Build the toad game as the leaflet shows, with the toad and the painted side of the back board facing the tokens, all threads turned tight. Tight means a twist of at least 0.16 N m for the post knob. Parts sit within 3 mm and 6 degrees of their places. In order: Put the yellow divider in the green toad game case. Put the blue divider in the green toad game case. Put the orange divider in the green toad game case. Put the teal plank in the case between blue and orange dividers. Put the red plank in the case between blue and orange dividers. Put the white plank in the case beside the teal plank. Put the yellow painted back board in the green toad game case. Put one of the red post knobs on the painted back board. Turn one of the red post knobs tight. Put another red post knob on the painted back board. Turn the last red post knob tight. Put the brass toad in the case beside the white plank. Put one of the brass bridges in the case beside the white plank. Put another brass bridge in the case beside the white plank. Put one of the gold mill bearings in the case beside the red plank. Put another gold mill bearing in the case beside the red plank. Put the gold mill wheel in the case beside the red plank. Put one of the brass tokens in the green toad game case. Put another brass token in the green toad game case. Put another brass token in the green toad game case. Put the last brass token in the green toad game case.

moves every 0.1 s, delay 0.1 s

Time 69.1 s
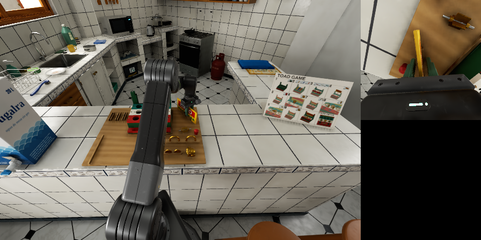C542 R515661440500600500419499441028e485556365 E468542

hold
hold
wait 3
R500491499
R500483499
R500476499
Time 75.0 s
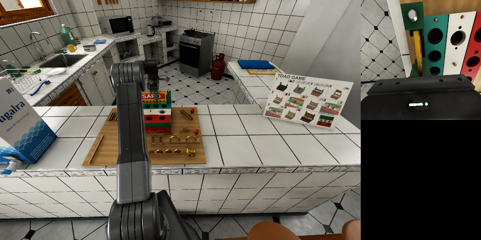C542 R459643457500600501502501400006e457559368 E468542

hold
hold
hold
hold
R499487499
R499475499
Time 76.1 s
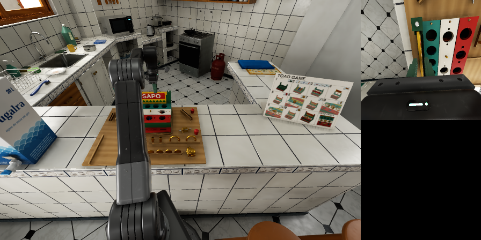C542 R462624457500600500504500400036e459555365 E468542

R554484496500487500500
R562498495500484500500
R561512496500482500500
R557525497500481500500
R554533497500480499500
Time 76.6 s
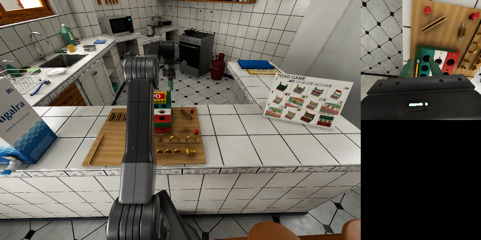C542 R488621456500600500527500404044e471555365 E468542

R550539497500480499500
R546544496500480500500
R540547497501481500500
R534546497501482499500
R524539497500486499500
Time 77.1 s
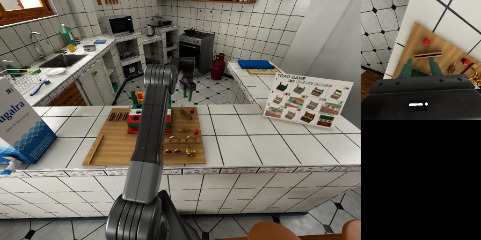C542 R515645455500600500562500422044e486565371 E468542

R516530497500490500500
R509518498501494500500
R504509498
R500502499
hold
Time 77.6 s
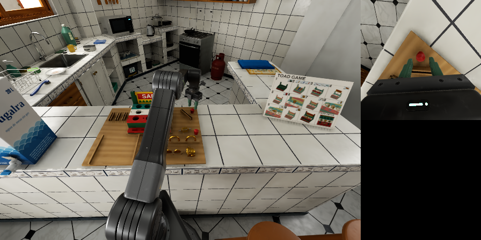C542 R522657455500600500572500431044e489569373 E468542

hold
hold
R499505499
R499512499
R499517499
R500517499
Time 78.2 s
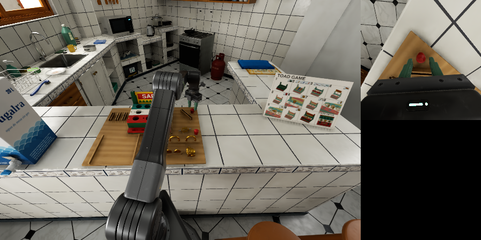C542 R522661455500600500572500430044e489571374 E468542

R500513498
R500508498
hold
hold
R499499499500500500460
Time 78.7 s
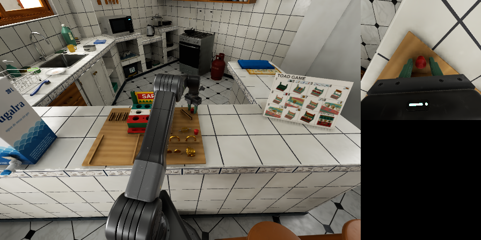C542 R522667455500600500572500430044e489573375 E468542

R499499499500500500460
R500499499500500500460
R500499499500500500464
hold
hold
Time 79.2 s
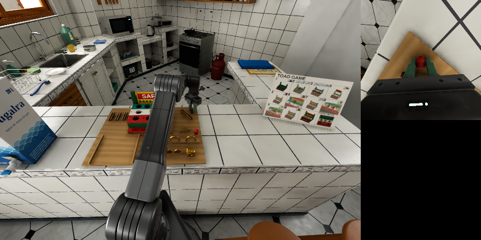C542 R522667455500600500572500430027e489574375 E468542

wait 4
R497489496500499500500
R492478493
R482465489501498500500
R471458484500496500500
R461453483500495500500
R454454484500495500500
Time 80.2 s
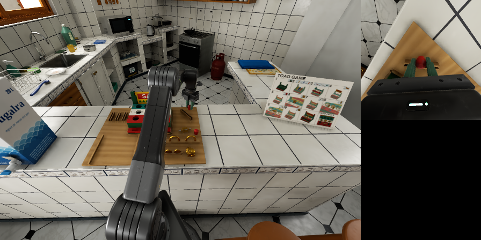C542 R514654451500600500574500433027e484562369 E468542

R450457486500494500500
R448460488499493500500
R445464492499492500500
R442467495500492500500
R440470498500490501500
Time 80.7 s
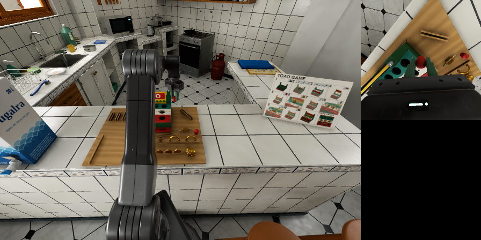C542 R488632445501600500582499442027e471546358 E468542

R439472500500489501500
R439476503500487500500
R437480506500485500500
R437484509500482500500
R437487512500480501500
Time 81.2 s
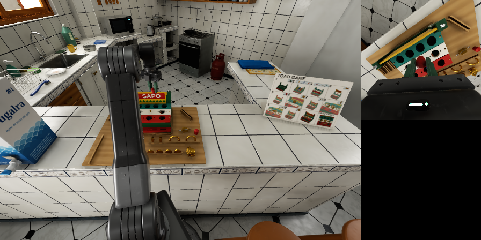C542 R456619446501600500592499462027e456544355 E468542

R440491515500476501500
R444496517500474500500
R457503516500475500500
R471508512500479501500
R486508506500487501500
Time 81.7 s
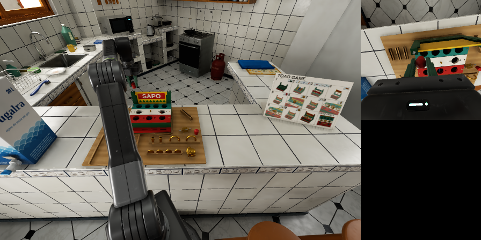C542 R426616455501600500600499504027e441559363 E468542

R495506501
R500503499501499500500
hold
hold
hold
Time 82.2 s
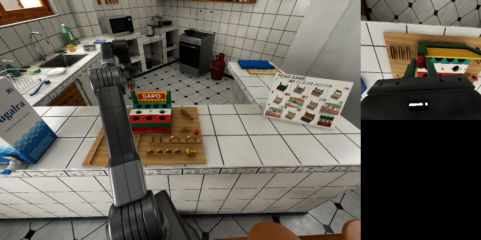C542 R422619457500600500599500516027e439563365 E468542

R500502499
R500504499499500500500
R500505499
R501504499
R501504498
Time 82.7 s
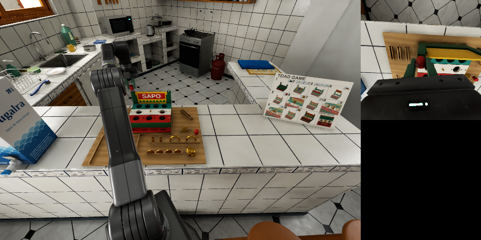C542 R422621457500600499599500516027e439564366 E468542

R500504498
R500506499
R500505499
hold
hold
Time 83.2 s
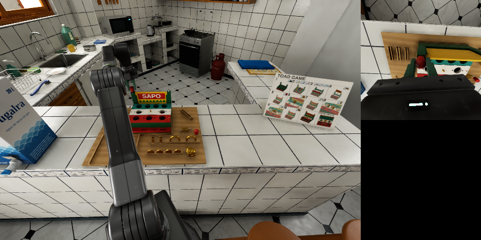C542 R423623457500600499599500516027e439564366 E468542

hold
R500500499500512500500
R500500499500525500500
R500500499500540500500
R500500499500551500500
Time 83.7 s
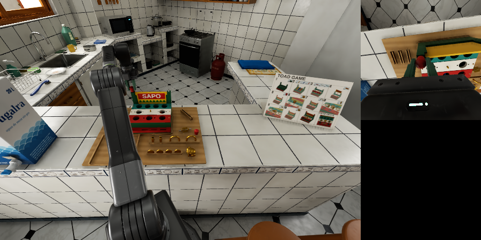C542 R423623457500600499600500492027e439564366 E468542

R500500499500557500500
R500500499500558500500
R500500499500558500500
R500500499500558500500
R500500499500558500500
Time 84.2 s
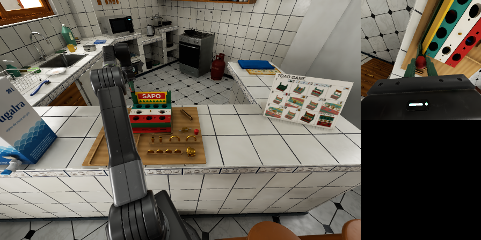C542 R423623457499600499535500406027e439563366 E468542

R501500499500558500500
R500500499500558500500
R500500499500558500500
R500500498500558500500
R500500498500558500500
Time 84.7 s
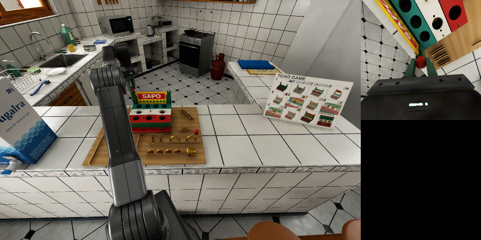C542 R423623457499600500443500418027e439562365 E468542

R500500498500558500500
R500500498500557500500
R500500498500557500500
R500500498500558500500
R500500498500558500500
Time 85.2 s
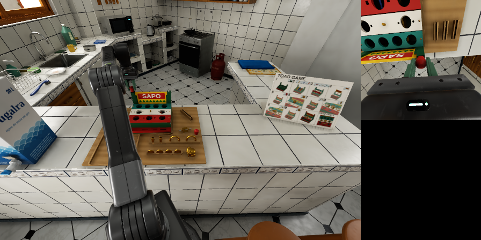C542 R423623457500600501400500509027e439562365 E468542

R500500498500558500500
R500500498500558500500
R500500499500557500500
R500500499500557500500
R500500499500558500500
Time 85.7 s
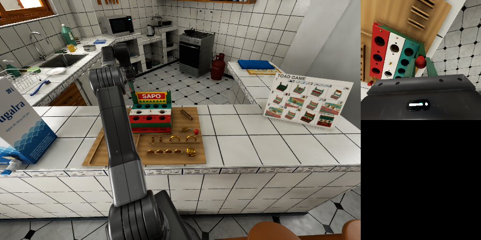C542 R423623457501600500458500591027e439563365 E468542

R500500499500558500500
R500500499500558500500
R500500499500558500500
R500500499500556500500
R500500499500546500500
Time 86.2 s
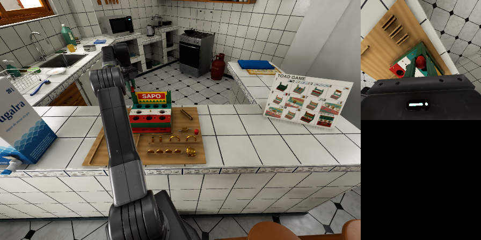C542 R423623457501600499559500581027e438564366 E468542

R500500499500533500500
R500500499500518500500
hold
hold
hold
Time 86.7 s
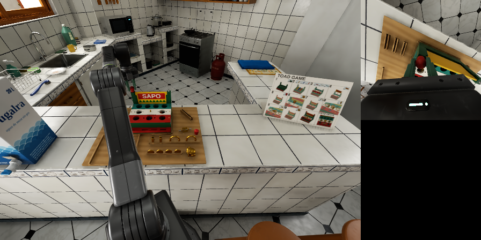C542 R423623457501600499587500550027e439564366 E468542

R500500499500500500510
hold
hold
hold
R500498498501493500500
R500498498501482500500
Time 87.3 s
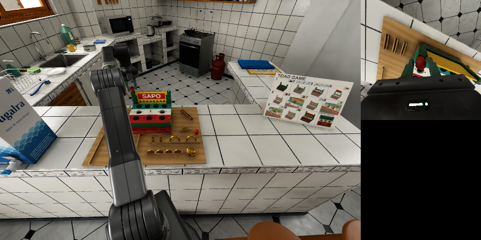C542 R423624457501600499585500553037e439564366 E468542

R500498498500468500500
R500498498500454500500
R500499499500445500500
R500499499500442500500
R500499499500442500500
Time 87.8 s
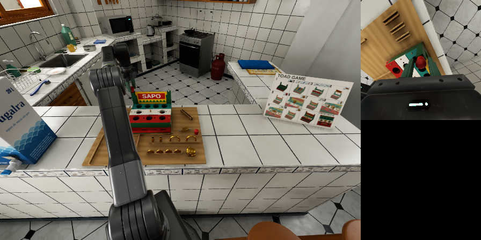C542 R423623457501600500528500596037e439563365 E468542

R500499498500443500500
R501499498500443500500
R500499498500442500500
R500499499500442500500
R500499499500442500500
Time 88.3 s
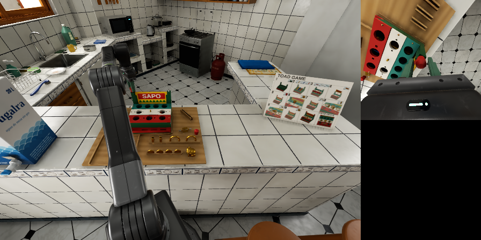C542 R423623457501600501430500572037e439562365 E468542

R500499499500442500500
R500499499500442500500
R500499498500442500500
R500500498500442500500
R500499499500443500500
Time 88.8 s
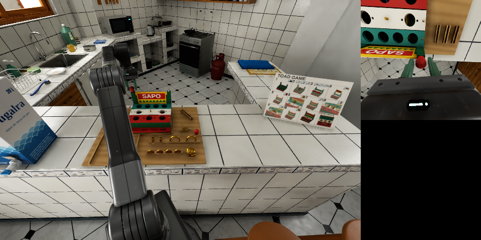C542 R423623457500600501403500474037e439562365 E468542

R500499499500443500500
R500499498500442500500
R500499498500442500500
R500499498501442500500
R500499498501442500500
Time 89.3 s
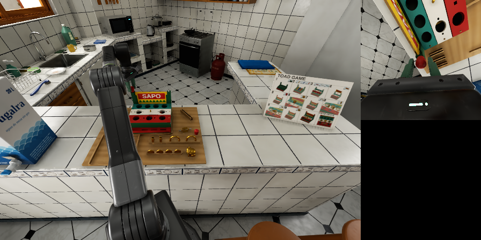C542 R423624457499600500486500401037e439563365 E468542

R500499498500442500500
R500499499500442500500
R500500499500443500500
R500499498500443500500
R500499498500442500500
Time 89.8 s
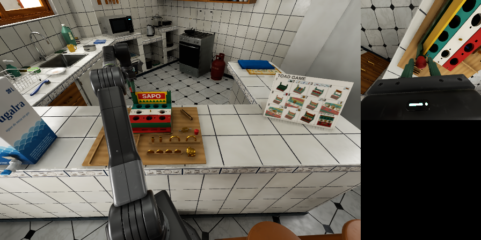C542 R423624457499600499572500431037e439563365 E468542

R500499499501442500500
R500499499501448500500
R500498498500460500500
R500499498500475500463
R500499499500489500500
